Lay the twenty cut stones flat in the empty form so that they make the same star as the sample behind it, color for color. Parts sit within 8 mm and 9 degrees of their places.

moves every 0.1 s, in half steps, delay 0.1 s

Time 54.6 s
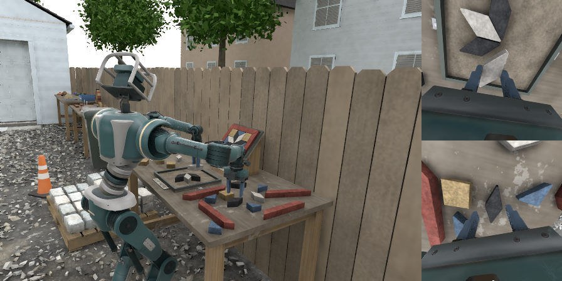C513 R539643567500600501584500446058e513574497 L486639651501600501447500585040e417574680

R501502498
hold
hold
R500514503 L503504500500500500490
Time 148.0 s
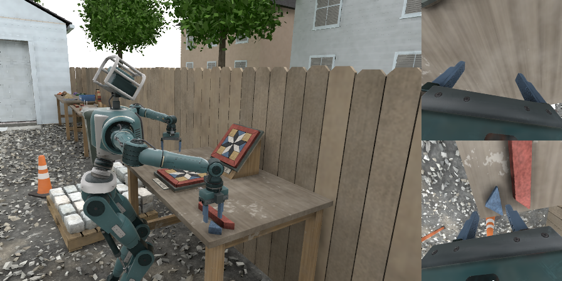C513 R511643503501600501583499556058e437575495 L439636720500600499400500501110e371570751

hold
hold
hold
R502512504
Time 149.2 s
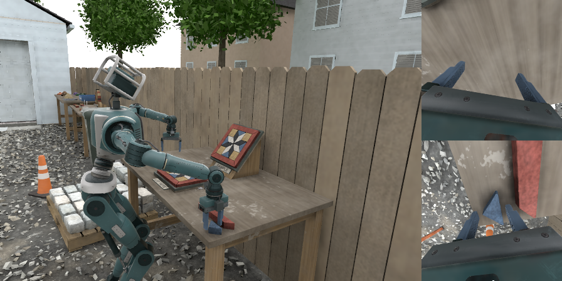C513 R512650504500600501582499557058e439575496 L439636720500600499400500501110e371570751

R500500500500500500460
R500500500500500500460
R500500500500500500460
hold
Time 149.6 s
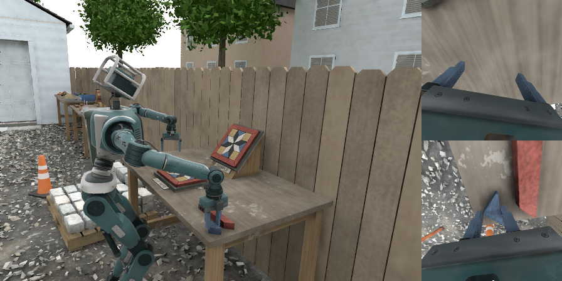C513 R512650504501600501582499557040e439575496 L439636720500600499400500501110e371570751

hold
hold
R500474500500500500504
R499450507
R499434536
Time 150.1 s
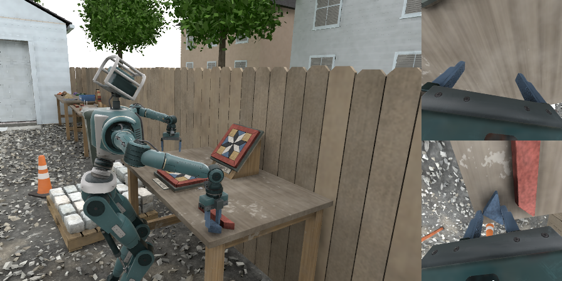C513 R511645504501600501582499557040e438575495 L439636720500600499400500501110e371570751

R494436567
R490456598
R486482618502502501500
R486496625
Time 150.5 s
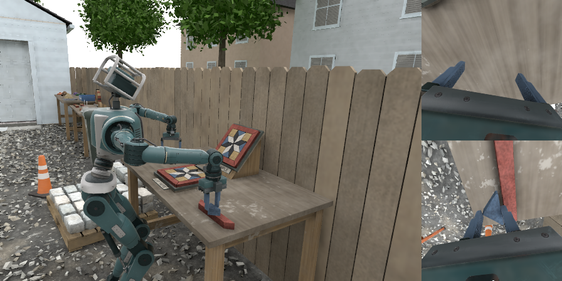C513 R509636523501600500582499557040e439574496 L439636720500600499400500501110e371570751

R484500627e538484523
R484500627e544480528
R484498627e550484533
R484500627e557482544
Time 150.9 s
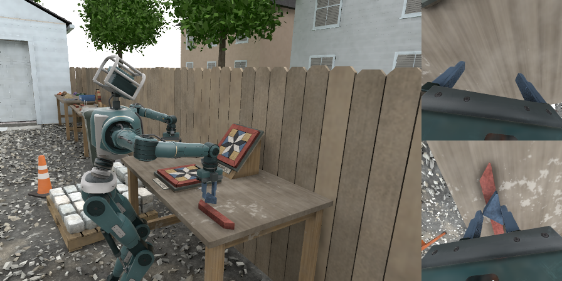C513 R506636550500600500583499556040e449571502 L439636720500600499400500501110e371570751

R484500627501502498500
R486498625501502498500
R484498627
R486500625
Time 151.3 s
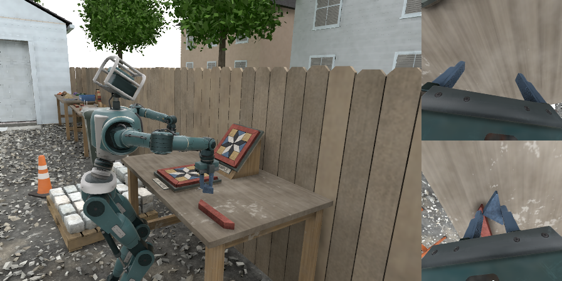C513 R502636577501600501583499556040e462567514 L439636720500600499400500501110e371570751

R486500625
R486500625e555486591
R484500624500502500500e550488600
R484498627e543494605
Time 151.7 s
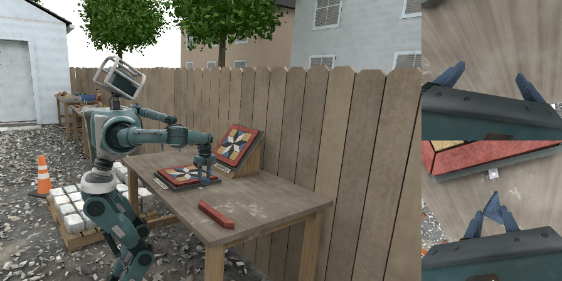C513 R499636604500600500583499555040e474565534 L439636720500600499400500501110e371570751

R484498627e535500609
R486500625e525498608
R486500625503502500500
R486498625
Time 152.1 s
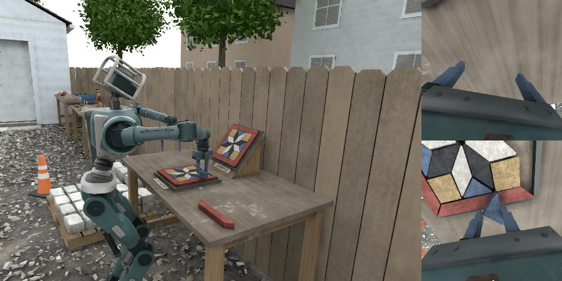C513 R496636631500600501584499554040e480565559 L439636720500600499400500501110e371570751

R485500622
R485502609
R489506589
R493510562
